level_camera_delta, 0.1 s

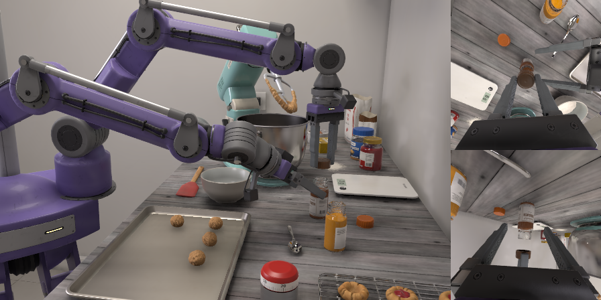R 190 338 920, 68 58 45, -55 0 83, 80. L 230 277 946, 0 100 0, -89 0 -45, 38. Camera 421, 0 26 97, 100 0 0

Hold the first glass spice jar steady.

R500500500 L498502499500496500462
